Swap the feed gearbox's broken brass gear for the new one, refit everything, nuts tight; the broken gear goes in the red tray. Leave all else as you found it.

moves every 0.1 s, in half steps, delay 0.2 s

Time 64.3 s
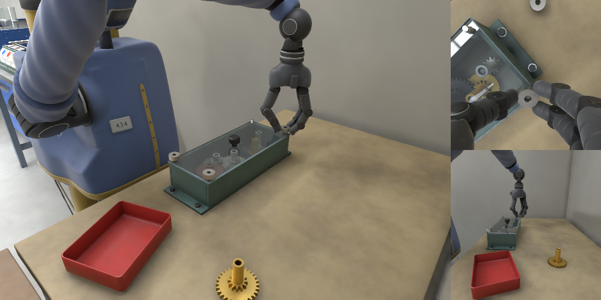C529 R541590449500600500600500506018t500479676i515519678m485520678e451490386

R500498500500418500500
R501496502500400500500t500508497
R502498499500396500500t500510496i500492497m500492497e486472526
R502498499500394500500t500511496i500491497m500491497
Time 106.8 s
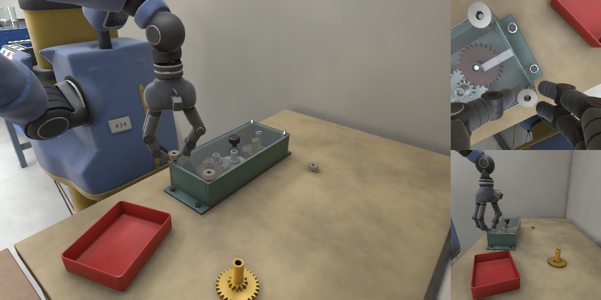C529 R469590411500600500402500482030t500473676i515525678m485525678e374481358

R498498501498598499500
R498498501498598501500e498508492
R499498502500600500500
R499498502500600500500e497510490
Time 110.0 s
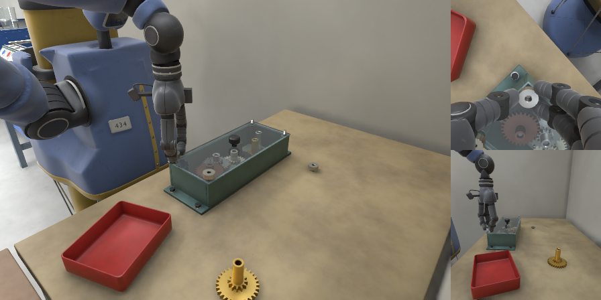C529 R468590410500600500500500600017t500480677i515519678m485520678e375485354

R502496506500398500500e495496503
R500498506500398500500
R500498506500398500500e495494505
R500498506501398502500
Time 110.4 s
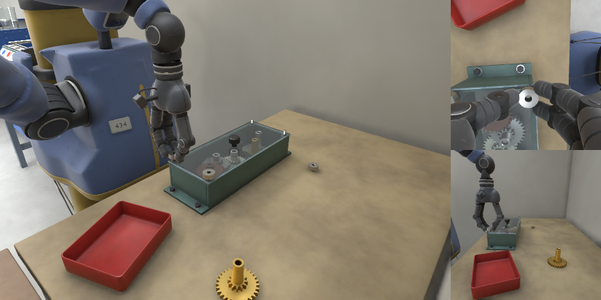C529 R469590411500600500428500570017t500480677i515519678m485520678e375483356

R498498507501398502500e495494505
R498498507500398500500
R498496507500398500500e490496503
R497498505501398502500
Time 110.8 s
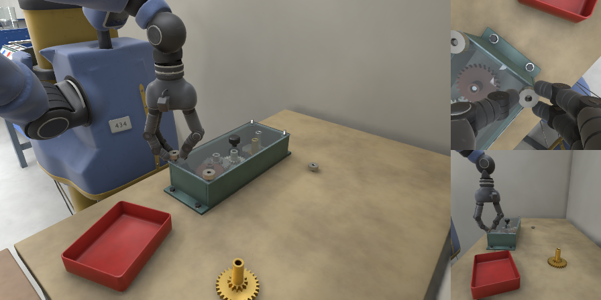C529 R469590411500600500400500503017t500481677i515519678m485520678e375481357

R497498505501398502500e493496504
R495498505501398502500
R495496503501400502500e489496505
R497496503501402502500
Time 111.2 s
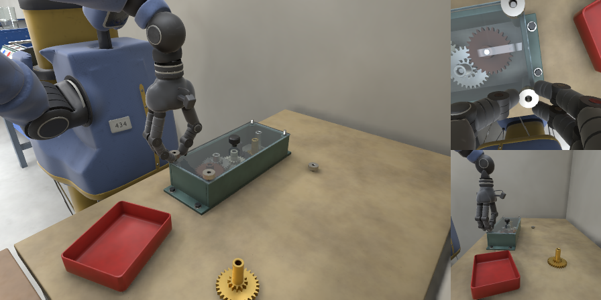C529 R469590412500600500418500442017t500481677i515519678m485520678e374480358

R497494503500404500500e489494505
R497496503500402500500
R497496503500402500500e489494505
R496496501501404502500
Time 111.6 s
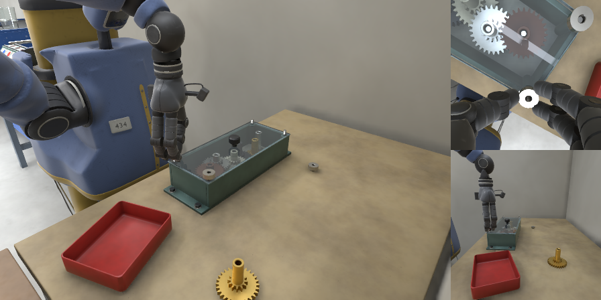C529 R468589412500600500485500401017t500481677i515519678m485520678e373479360

R496494501501410502500e491496504
R498496501500442500500
R501496502500478500500
R501496502500496500500
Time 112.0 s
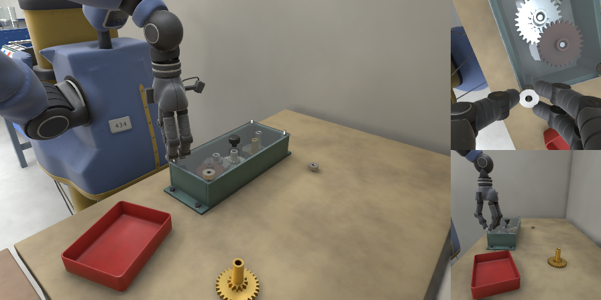C529 R468589412500600500551500414017t500481676i515520678m485520678e371477361

Rt500509496i500493498m500493498
Rt500508497i500495499m500495499
R501494504500502500500
R501478502500510500500i500494498m500494498
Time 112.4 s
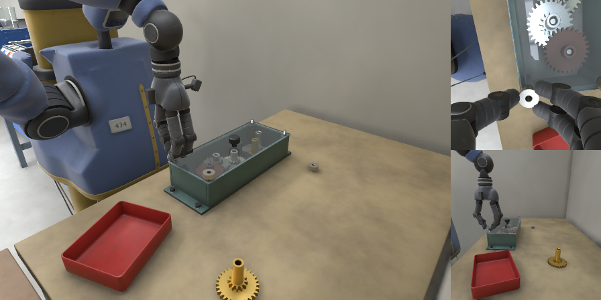C529 R468589412500600500560500420017t500481676i515520678m485520678e371477362

R503462495498522501500
R511460472498550501500t500507497e485494506
R523468446500578500500t500508497m500493498e493504496
R529482430500594500500t500509496i500493497m500492497e500514484
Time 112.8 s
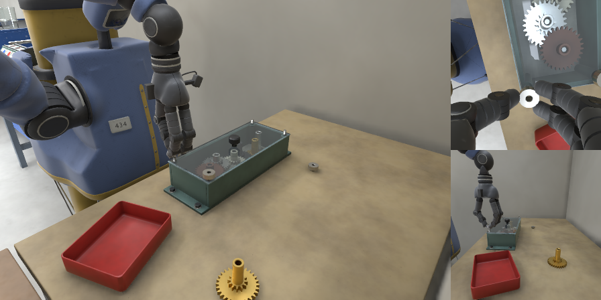C529 R468585411500600500554500416017t500481676i515520678m485521678e369476363

R532492424498596501500t500510496i500492497m500491497e509518479
R532498424498594501500t500511496i500491497e513520480
R532498424498594499500e515520479
R532498424496594499500e517520479
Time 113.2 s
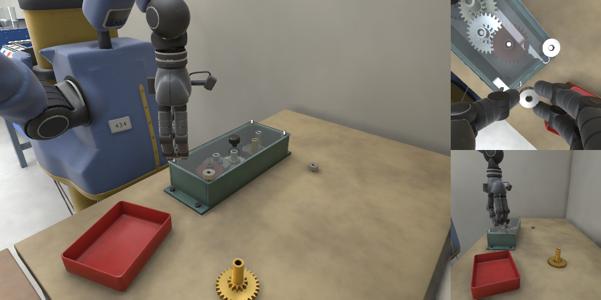C529 R474581398500600501495501400017t500481676i515520678m485520678e370478361

R532498424496594501500e520518480
R532500424498594501500e519500501
R534502423498596501500e518496506
R532508425496596501500e523510492
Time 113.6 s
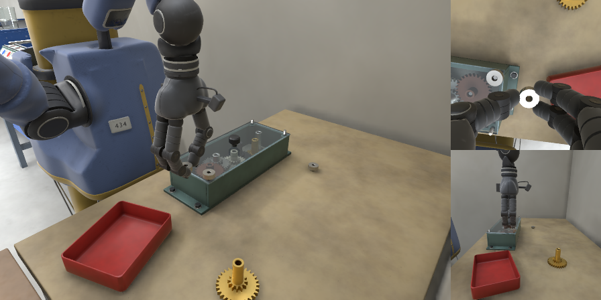C529 R480581381500600501433501426017t500481676i515520678m485520678e373482357

R529522430496594501500e526528473
R523546444496594499500e523542461
R516566465498594499500e519550454
R507576486498592499500e515556453
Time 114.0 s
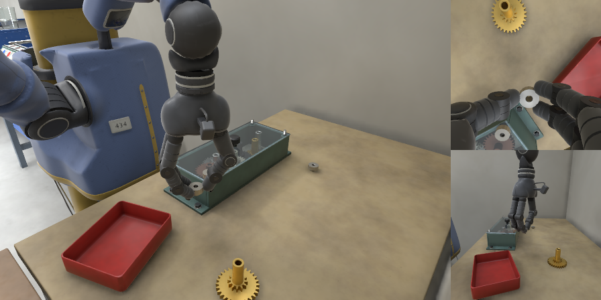C529 R487583365499600502401500485016t500481676i515520678m485520678e378484355

R501576498498590499500e513556453
R499574502498584499500e512554458
R499566504498576501500e511548464
R499550504498554501500e510538475
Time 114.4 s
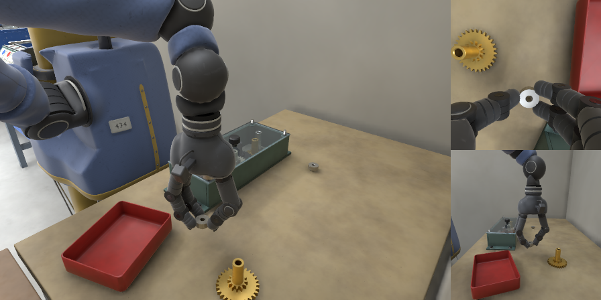C529 R489599360500600501414500550016t500481676i515520678m485520678e381494346

R501532504500528500500e504526483
R501514504499510498500
Rt500507497i500494498m500494498
Rt500508497i500493498m500493498
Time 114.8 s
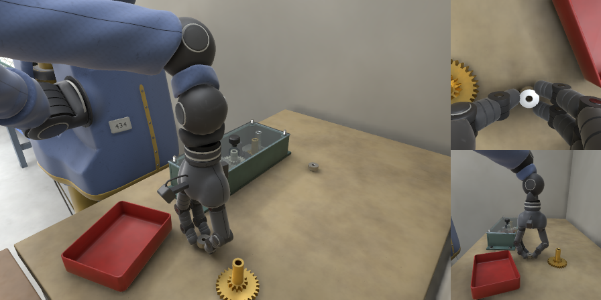C529 R489610360500600501440499580016t500481676i515520678m485520678e384501341

Rt500510497
Rt500508497i500494498m500494498
Rt500503499i500498499m500498499
R499498502t500499500i500501500m500501500
Rt500498500i500502500m500502500
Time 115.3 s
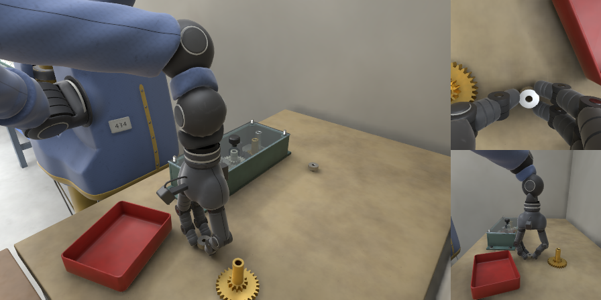C529 R489611360501600500441500581017t500481676i515520678m485521678e383502341

Rt500497500i500503500m500503500
R501498502t500496500i500504500m500504500
R501494502t500494500i500506500m500505500
R501480502i500503500m500503500
R501462502500504500500
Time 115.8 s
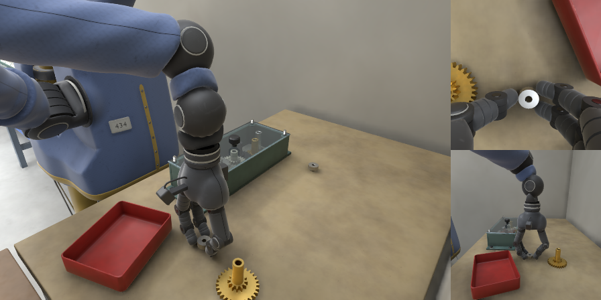C529 R489611360501600500441500581024t500477676i515523678m485524678e383502341

R501446504500532500500e492462527
R499434504500566500500e491452535
R499428504498586501500e490456534
R499430502498592501500e491456535
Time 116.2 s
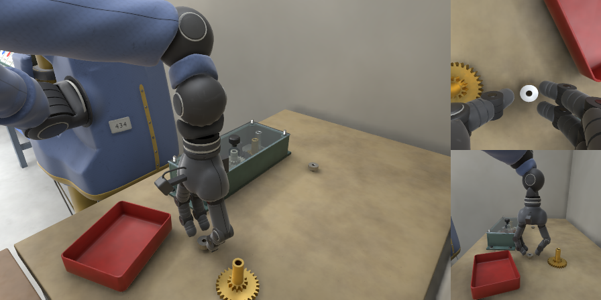C529 R489606360501600501444500583031t500473676i515526678m485527678e382498343

R502432508500594500500e493462531
R501434518500594500500e494464533
R500448533498590501500e496466534
R499462546498586501500e502476524
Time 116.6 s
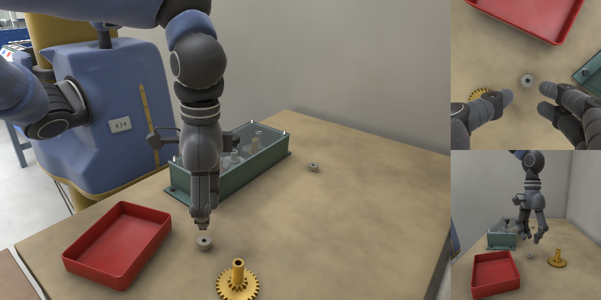C529 R489590360501600500510500599032t500472676i515526678m485527678e380488351

R500474556498584501500e506492507
R501486560500584500500e509504496
R500494562500584500500e511508493
R500496562500584500500e513508493
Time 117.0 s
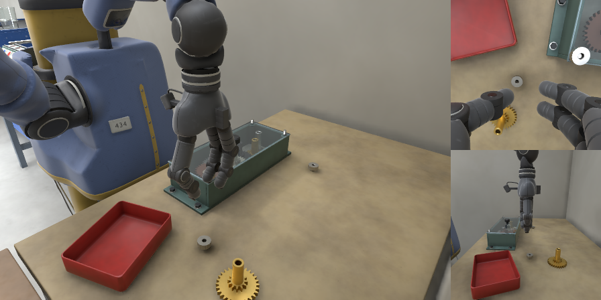C529 R489582369500600499568500574032t500472676i515526678m485527678e380482356

R500496562500584500500e513510493
R501500560500582500500e516512492
R501506558500582500500e516512492
R500516549500578500500e510494506
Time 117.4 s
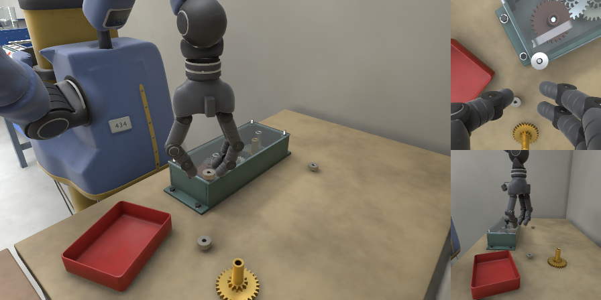C529 R489581381500600499598500522032t500472676i515526678m485527678e382483356

R500526541502572499500e508494506
R499520527502550499500e503502497
R499510511
R499500502499504498500
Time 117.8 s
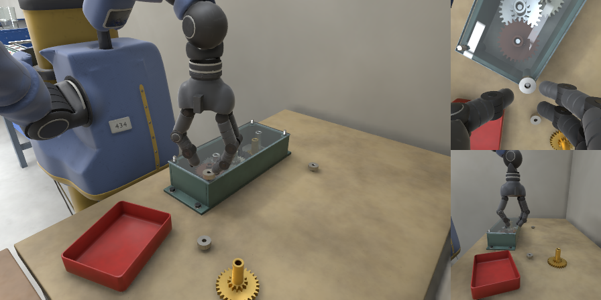C529 R489585391499600499594500466032t500472676i515526678m485527678e386482358

hold
hold
hold
R502500501500508500500
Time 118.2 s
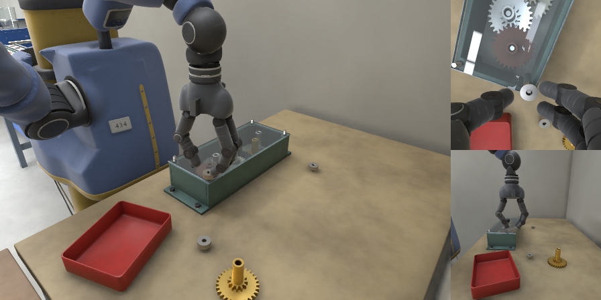C529 R489586392500600499590500457032t500472676i515526678m485527678e386483357

R504504499500520500500
R502508501500518500500
R501510502
R499510502
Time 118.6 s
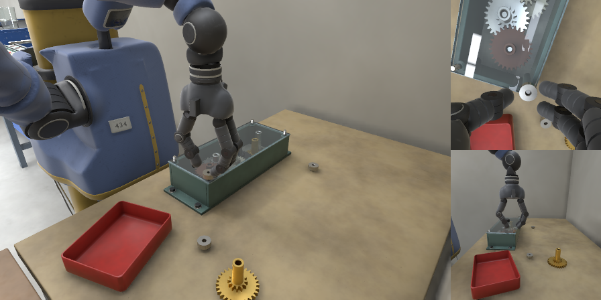C529 R489587392500600499588500452032t500472676i515526678m485527678e386484356

R501510502
R501510502
R501510502
R501508504
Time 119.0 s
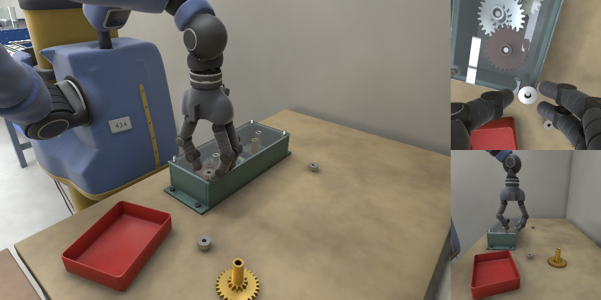C529 R489589392500600500586500449032t500472676i515526678m485527678e387485355

R499508504
R499510504
R501498502
R501496502t500499501
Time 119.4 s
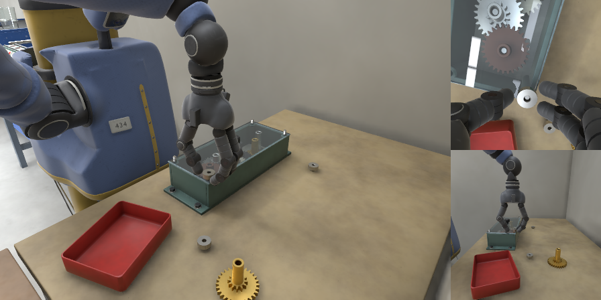C529 R489591392500600500586500449031t500473676i515526678m485527678e388486354

Rt500499501
hold
hold
Rt500499500
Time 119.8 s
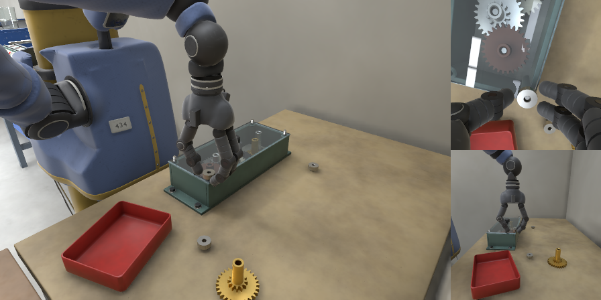C529 R490591392500600500586500449031t500473676i515526678m485527678e388486354

Rt500501500m500499500
Rt500505500i500492500m500491500
R501494502i500490500m500490500
Rt500505500i500496500m500495500
R499494502t500505500i500495500m500496500
